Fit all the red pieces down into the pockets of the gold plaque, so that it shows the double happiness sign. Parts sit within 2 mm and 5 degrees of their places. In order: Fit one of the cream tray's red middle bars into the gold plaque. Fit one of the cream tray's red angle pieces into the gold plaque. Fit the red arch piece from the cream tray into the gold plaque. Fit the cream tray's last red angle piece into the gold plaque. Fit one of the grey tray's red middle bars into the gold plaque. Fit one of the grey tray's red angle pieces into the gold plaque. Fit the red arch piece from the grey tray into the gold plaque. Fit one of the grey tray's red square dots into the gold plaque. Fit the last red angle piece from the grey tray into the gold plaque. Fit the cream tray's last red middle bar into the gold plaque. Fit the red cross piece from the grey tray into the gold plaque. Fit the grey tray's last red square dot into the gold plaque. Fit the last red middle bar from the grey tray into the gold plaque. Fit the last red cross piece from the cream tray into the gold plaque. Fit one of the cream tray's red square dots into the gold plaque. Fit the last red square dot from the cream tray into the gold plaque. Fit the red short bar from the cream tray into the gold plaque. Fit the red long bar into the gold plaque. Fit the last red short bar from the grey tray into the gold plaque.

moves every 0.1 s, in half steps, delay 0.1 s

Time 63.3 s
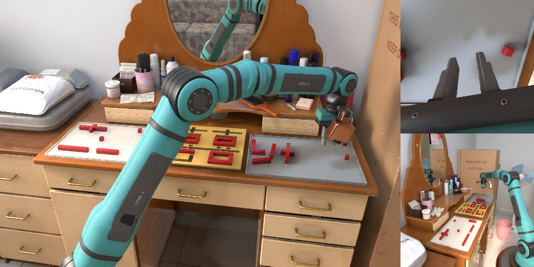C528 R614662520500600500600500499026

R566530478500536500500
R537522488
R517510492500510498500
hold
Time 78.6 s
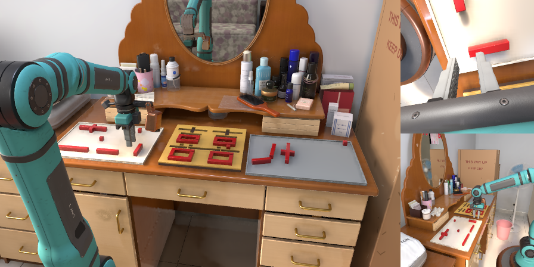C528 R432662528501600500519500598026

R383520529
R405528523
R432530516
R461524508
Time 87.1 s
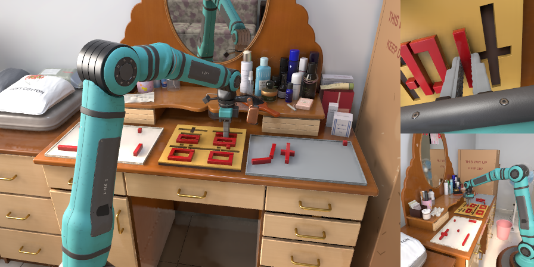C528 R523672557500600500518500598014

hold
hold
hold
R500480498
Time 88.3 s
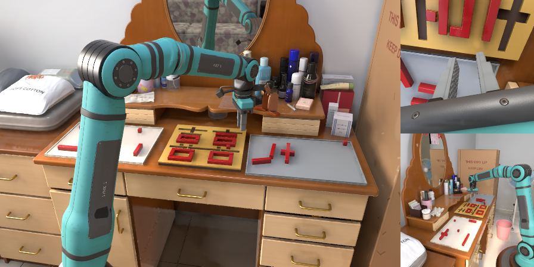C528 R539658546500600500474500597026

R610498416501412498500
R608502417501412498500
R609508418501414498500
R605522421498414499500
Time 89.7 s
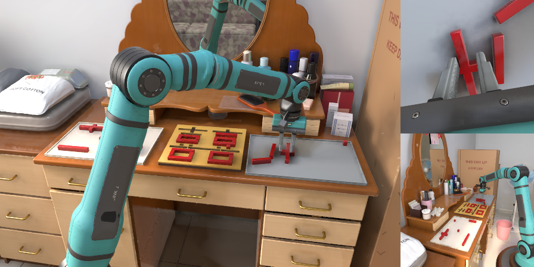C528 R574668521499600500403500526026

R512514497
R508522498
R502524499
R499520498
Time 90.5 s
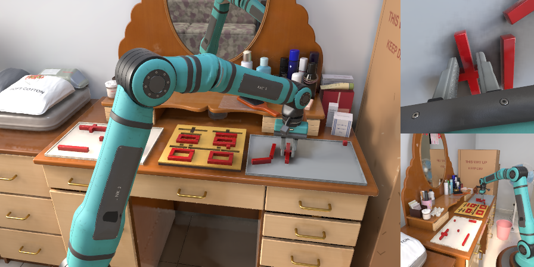C528 R576673520500600500403500526026

hold
hold
hold
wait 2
R498474499
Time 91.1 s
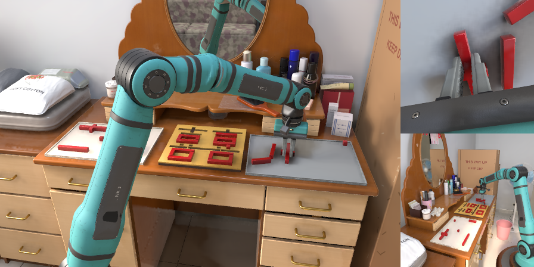C528 R576673520499600500403499526013

R496450501499502498500
R481426513501516498500
R462416529502532499500
R436426552500550500500
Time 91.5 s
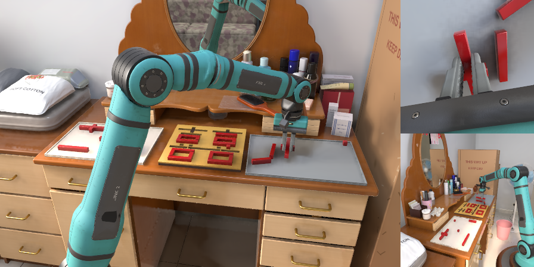C528 R575666521500600500405500530013

R414444568500562500500
R399468580500570500500
R394482585500572500500
R393492585500574500500
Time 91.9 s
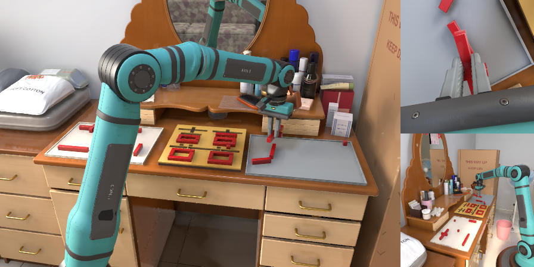C528 R561657532500600500420500560013

R393498587500574500500
R393496585501576501500
R392496586502576501500
R392500586502576501500
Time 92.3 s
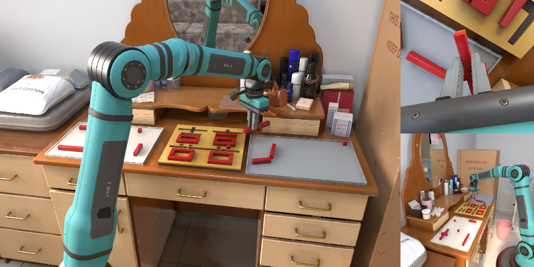C528 R544657547500600499452500588013

R392506586500574500500
R397520582500574500500
R406530574500572500500
R428540557502562500500
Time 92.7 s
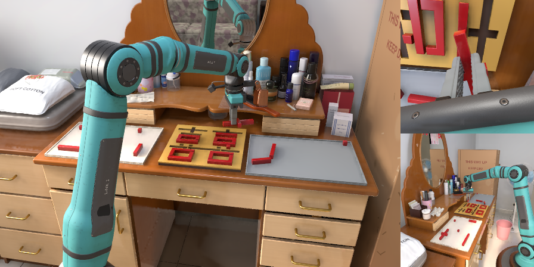C528 R528659560500600499492501600013

R451540539502548500500
R473530520
R487516506500514500500
hold
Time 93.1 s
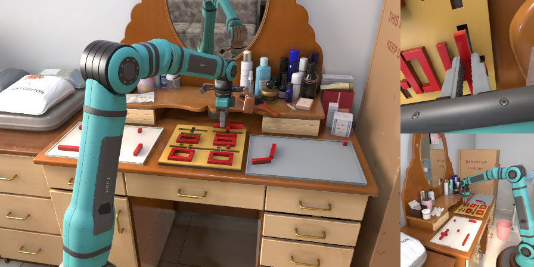C528 R520666567500600500518500598013

hold
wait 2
R500506500
R500516500
R498522500
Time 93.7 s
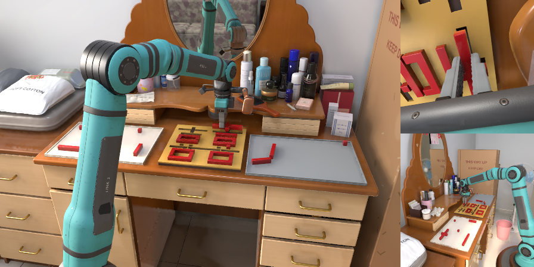C528 R519666567500600500519500598013

R498522498
R498520498
R498520498
R498514498
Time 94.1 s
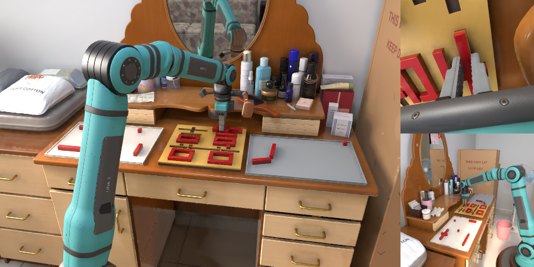C528 R519670567500600500519500598013

hold
hold
hold
R498500498500500500513
R498498498
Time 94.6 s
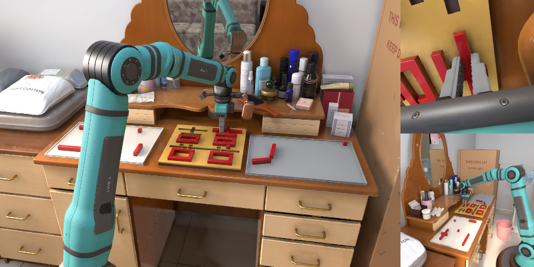C528 R520671567500600500519500598013

hold
hold
hold
hold
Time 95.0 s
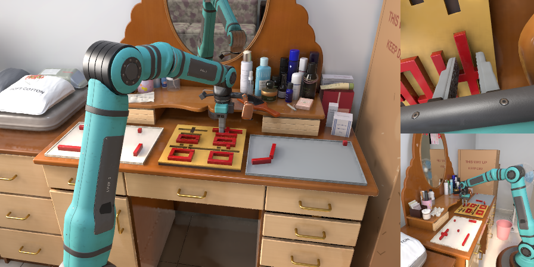C528 R519672567500600500519500598026

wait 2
R500480498
R503464495500502500500
R526448475500516500500
R554444453500530500500
R588454432500540500500
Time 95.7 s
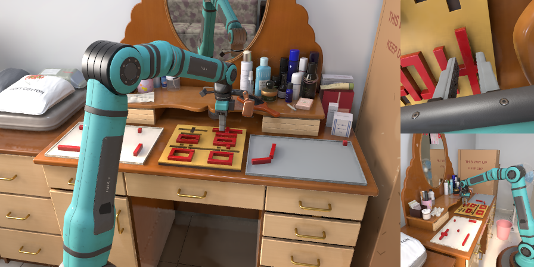C528 R520668566500600500521500598026

R608468424500546500500
R622484422500546500500
R628492426500548500500
R634496432499546498500
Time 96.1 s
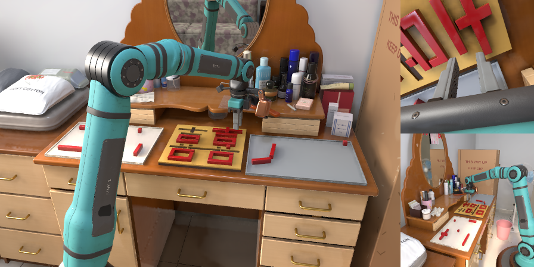C528 R536662555499600500543500590026

R634498436499548498500
R638498444499546498500
R639498448499548498500
R642498454499546498500
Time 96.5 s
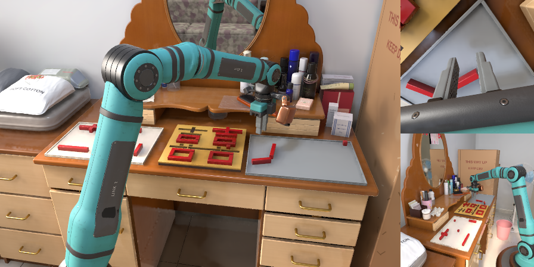C528 R558662545499600500565500576026

R645498461500548497500
R645496468501546499500
R646496474500548500500
R646498483500546500500
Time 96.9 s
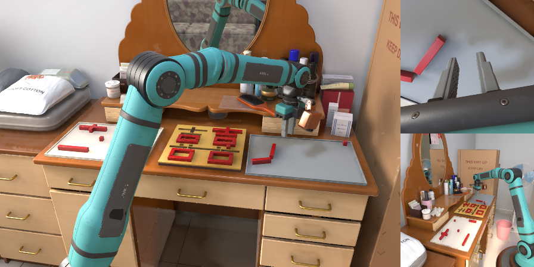C528 R582662539500600500583500556026

R648498489498548499500
R648500495499546497500
R646502502501548498500
R641510507501546498500
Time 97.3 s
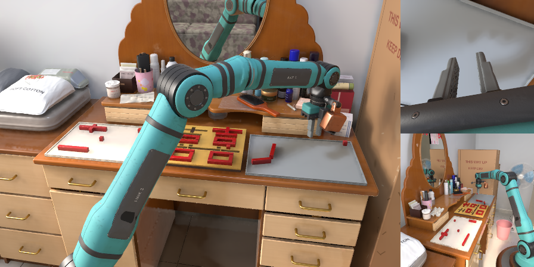C528 R606662537500600500595501532026

R633518514501546498500
R607526514500544500500
R575530515500540500500
R539522510500528500500
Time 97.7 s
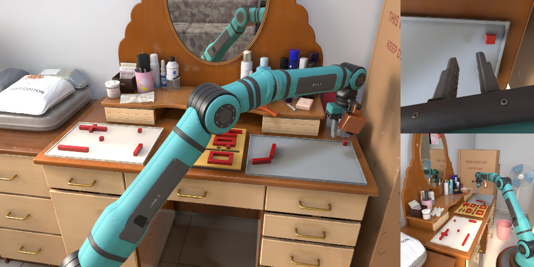C528 R628665538500600500600500506026

hold
R504500500
hold
hold
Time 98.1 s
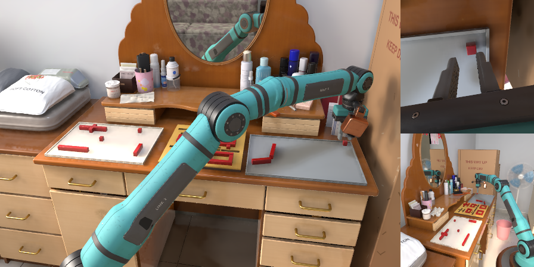C528 R633668540500600500600500494026

hold
R506500502500510498500
R512504503500518498500
R512514503500518500500
R506522499
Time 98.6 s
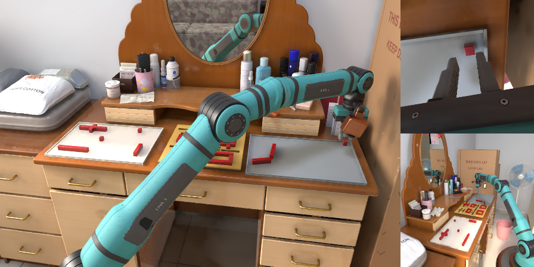C528 R634668540500600500599500490026

R500522498
R498518498
hold
hold
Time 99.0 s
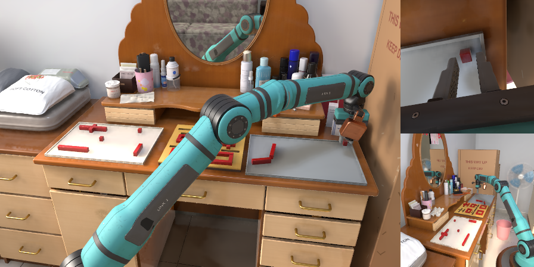C528 R635672540500600500599500485026

R498500498
R498498498502500500474
hold
R498496498
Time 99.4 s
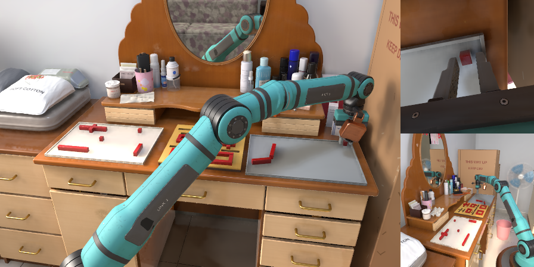C528 R635673540500600500599500485016

hold
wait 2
R498474498
R491452497
R465434497
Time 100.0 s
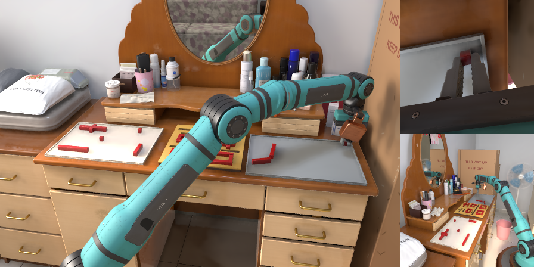C528 R635673540500600500599500485013

R430432494500502498500
R392446494
R365462492
R353480493
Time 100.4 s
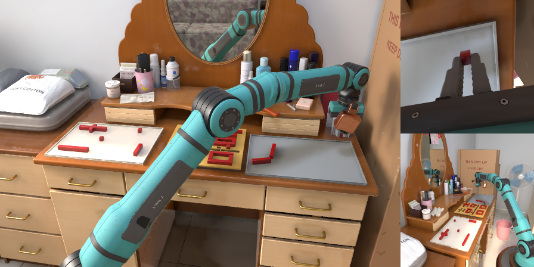C528 R627663540500600500599500484013

R349490492
R349496492
R347496492500502502500
R347496492
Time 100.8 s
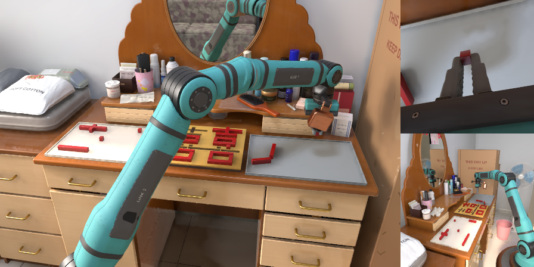C528 R603661539501600500599499484013

R347496492
R348496491
R348496491
R348496491
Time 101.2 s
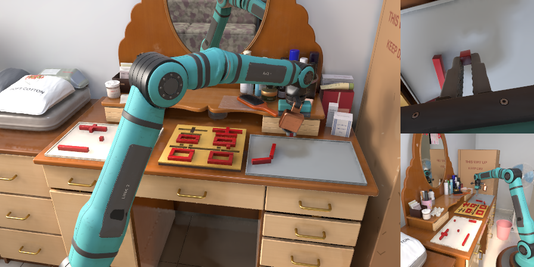C528 R579661538500600500599500483013

R348496491
R348496491500502500500
R348496491
R348498492
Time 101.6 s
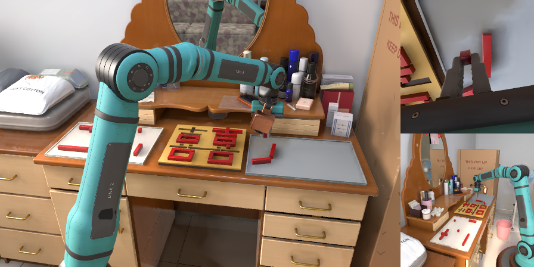C528 R555661537501600500599499483013

R348500492
R352506492
R362512492498502502500
R389520491
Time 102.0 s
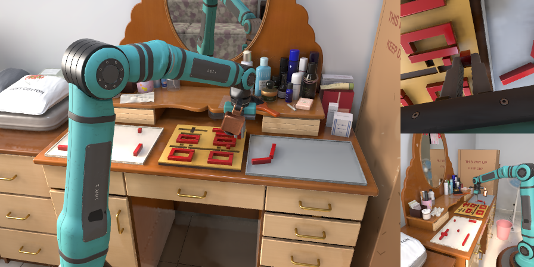C528 R530662536501600500598499482013

R418526495
R453520497
hold
R492502500
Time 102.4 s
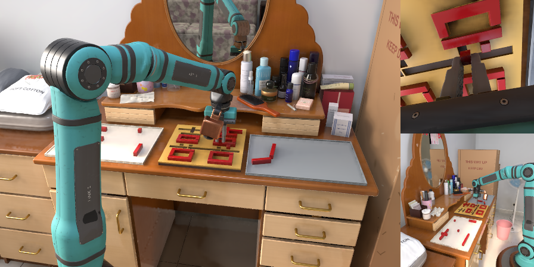C528 R515665535500600500598500481013

hold
hold
hold
R498506498
R498516500
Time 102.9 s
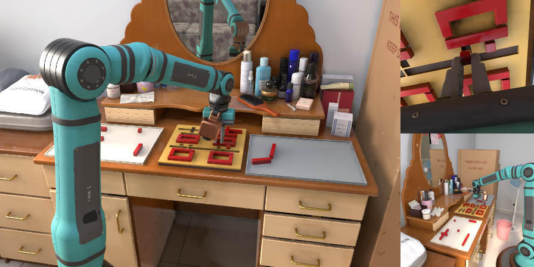C528 R514666535500600500598500481013

R498524500
R498524500
R498522498
R498518498
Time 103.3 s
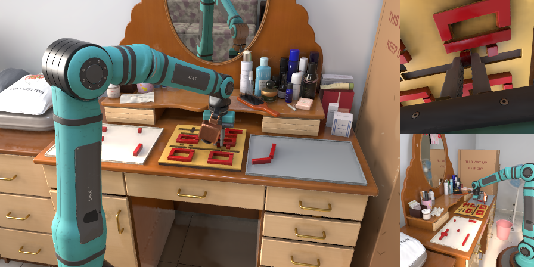C528 R514670535500600499598500481013

R500514498
hold
hold
hold
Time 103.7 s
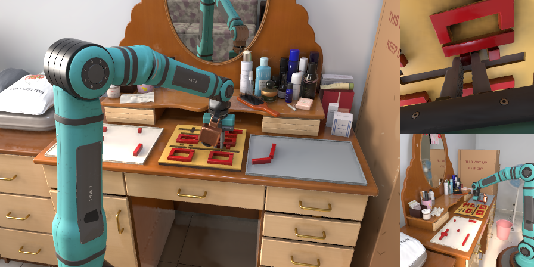C528 R514672535500600500598500481013

R498500498500500500513
R498498498
hold
hold
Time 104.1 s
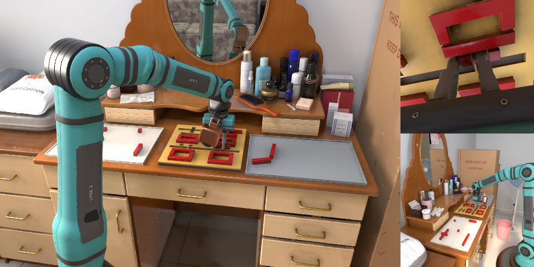C528 R514672535500600499598500481026

hold
hold
hold
R500478500
R504462499
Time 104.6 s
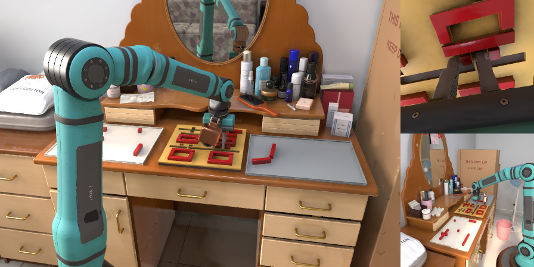C528 R514672535500600499598500481026

R530446496502496500500
R560444493502492500500
R594456489500490500500
R616470488500488500500
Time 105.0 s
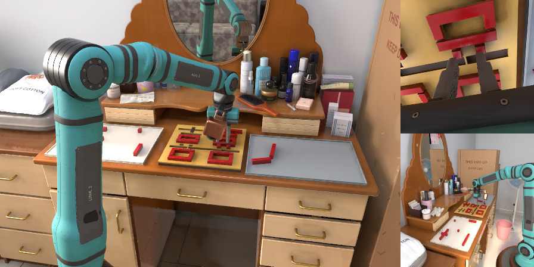C528 R520664534500600500599500484026

R627484486500488500500
R631492486500488500500
R633498484500488498500
R631502485500488498500
